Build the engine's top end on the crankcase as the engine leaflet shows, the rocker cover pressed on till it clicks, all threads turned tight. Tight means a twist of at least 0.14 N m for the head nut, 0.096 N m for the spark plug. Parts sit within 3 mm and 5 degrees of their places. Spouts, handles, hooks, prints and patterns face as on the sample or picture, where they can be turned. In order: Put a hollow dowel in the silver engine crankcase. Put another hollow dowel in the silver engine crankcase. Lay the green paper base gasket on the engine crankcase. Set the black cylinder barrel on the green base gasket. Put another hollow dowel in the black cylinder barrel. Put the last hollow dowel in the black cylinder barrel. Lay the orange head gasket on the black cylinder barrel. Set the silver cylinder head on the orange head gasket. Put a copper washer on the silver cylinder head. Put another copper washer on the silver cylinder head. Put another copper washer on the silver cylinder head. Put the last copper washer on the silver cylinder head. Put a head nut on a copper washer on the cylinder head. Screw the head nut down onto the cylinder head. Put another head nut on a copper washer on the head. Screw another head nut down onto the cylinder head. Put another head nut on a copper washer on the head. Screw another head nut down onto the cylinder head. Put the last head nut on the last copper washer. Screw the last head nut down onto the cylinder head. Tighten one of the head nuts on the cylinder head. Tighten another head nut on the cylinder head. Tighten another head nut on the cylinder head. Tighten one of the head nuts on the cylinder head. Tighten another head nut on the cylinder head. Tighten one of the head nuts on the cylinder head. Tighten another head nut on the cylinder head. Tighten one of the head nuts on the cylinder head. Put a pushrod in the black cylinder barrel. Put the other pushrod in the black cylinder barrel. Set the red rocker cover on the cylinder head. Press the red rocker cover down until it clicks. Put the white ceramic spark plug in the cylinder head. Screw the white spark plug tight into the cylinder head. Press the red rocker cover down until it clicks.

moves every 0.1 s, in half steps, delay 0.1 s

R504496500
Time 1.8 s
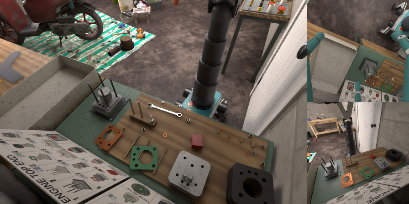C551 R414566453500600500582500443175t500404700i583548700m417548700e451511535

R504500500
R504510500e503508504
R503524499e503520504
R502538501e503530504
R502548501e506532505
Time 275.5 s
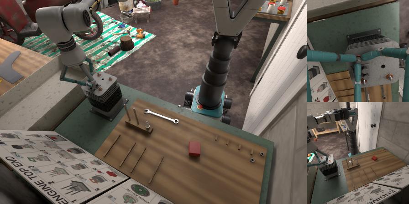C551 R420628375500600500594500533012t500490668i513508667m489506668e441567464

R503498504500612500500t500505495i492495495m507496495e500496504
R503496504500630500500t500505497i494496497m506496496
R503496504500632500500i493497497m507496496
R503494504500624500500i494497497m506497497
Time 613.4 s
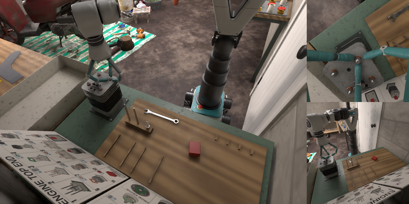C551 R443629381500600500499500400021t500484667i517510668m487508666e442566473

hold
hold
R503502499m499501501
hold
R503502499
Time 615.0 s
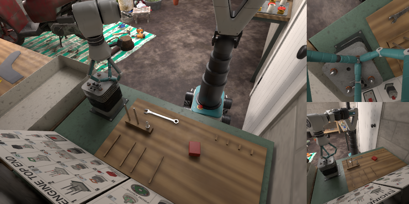C551 R443629381500600499501499400007t500492663i510506667m491505666e442566473

R503502499500532500500
R502502501500540500500
R503502499500536500500
R503502499502526501500
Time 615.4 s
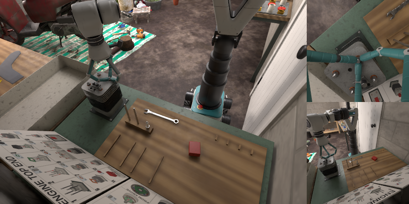C551 R443629381500600499488499401008t500492663i511506667m492506666e442566473

hold
R504502500
hold
R504502500500502500500i477490485m517487487
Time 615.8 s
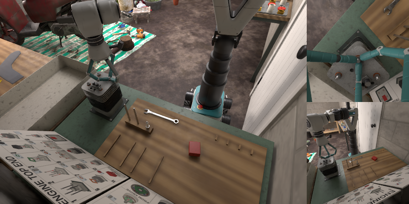C551 R442629381500600500478500402008t500492664i512505667m493507666e442566473

hold
hold
R504502500500524500500
R504502500500544500500
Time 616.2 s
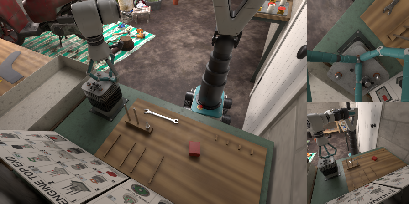C551 R442629381500600500477500403008t500492664i512505667m493507666e442566473

R504502500500544500500
Ri476491485m516485487
hold
hold
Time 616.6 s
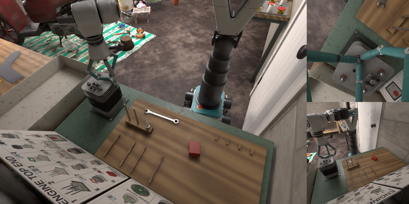C551 R442629382500600499459499409009t500492664i513505667m494507666e442566473

hold
Ri474492485m514484488
hold
hold
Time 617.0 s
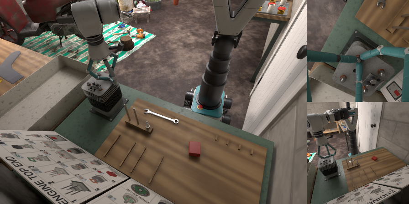C551 R442629382500600499458499409009t500492664i513505668m493507666e442566473

hold
Rt500507496i486496493m508492494
Rt500500499i499500500m501500500
Rt500499500i500500501m500501500
Rt500498500i502501500m499501500
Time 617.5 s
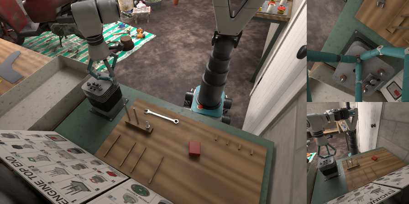C551 R442629382500600499458499409009t500491664i513505668m493507666e442566473

Rt500497501m498501500
Ri502501500
Rt500498501i500501500m497501500
Rt500498502i499501500m496500501
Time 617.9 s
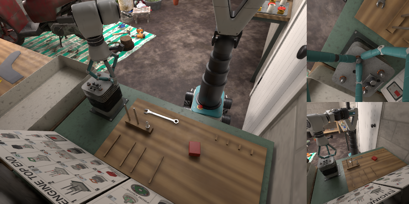C551 R443630381500600500458500409014t500488664i515506668m491508666e442566473

Rt500498503i499502500
Rt500498503
Ri499501500
Rt500499501
R502498501500496500500
R502498501500478500500m499500500
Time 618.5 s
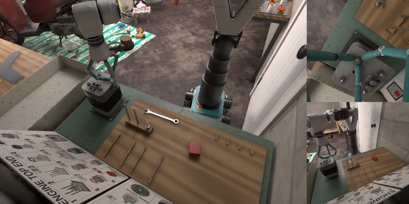C551 R443630381500600500458500409017t500486667i514507668m488508667e442566473

R502500501500454500500
R502500501500436500500
R499500502500432500500
R502500501500448500500
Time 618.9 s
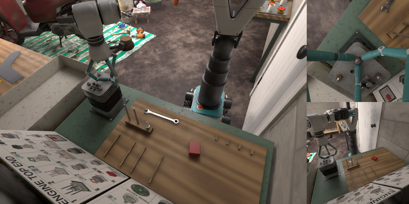C551 R443630381500600500476500403018t500485667i513507668m487508667e442566473

R504502502
hold
hold
R504500500500498500500t500499501
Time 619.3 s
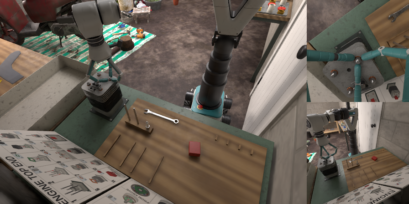C551 R443630381500600500498500400018t500485667i513507668m487508667e442566473

hold
hold
Rt500504501i496498500m504498501
hold
R503502499t500505500i496498500m504498500
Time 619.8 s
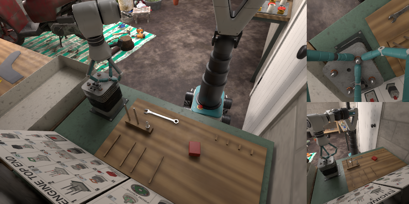C551 R443630381500600500499500400016t500486667i513507668m487507667e442566473

Rt500505501i495497500m505497500
Rt500505500
Rt500505500i495497499m505497499
Rt500501500i495497499m501499499
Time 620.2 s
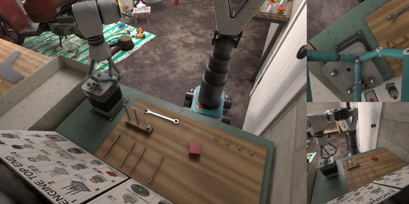C551 R443629381500600500499500400009t500490668i509505668m490506669e442566473

Ri495497500
Rt500499500
hold
Rt500504498i495497498m506497497
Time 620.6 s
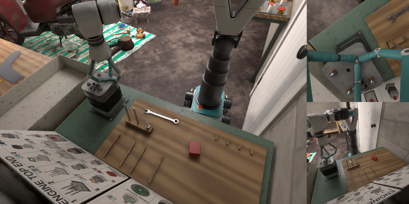C551 R443630381501600500499500400005t500491667i506504667m491505668e442566473

Rt500513492i485491490m516491489
Rt500521484i476486481m525486480
R501500503t500523483i473484478m527485478
R501500503502508501500t500521485
R501498503502524501500
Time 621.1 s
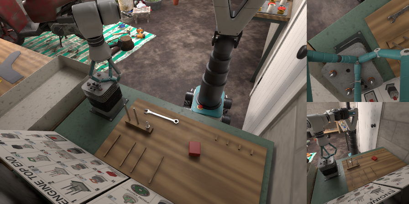C551 R443630381501600499499499400002t500494665i506504666m492504667e442566473

R501498503504538502500t500520486
R502498501504548502500
R502498501504544500500
hold
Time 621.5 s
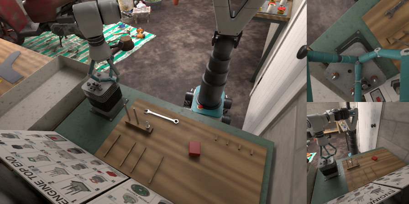C551 R443630381500600498484498401002t500494665i507504666m493505667e442566474

hold
Ri472486479
hold
hold
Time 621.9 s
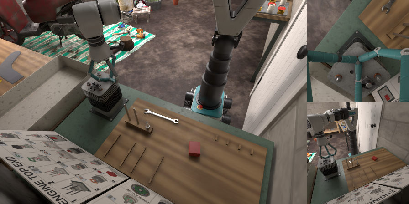C551 R443630381500600499473499404002t500494665i507503666m494505666e442566474

Rt500511493i484492491m514491490
Rt500499500i499499501m501500501
Ri500500501m500500501
Rt500498500i501500500m498501500
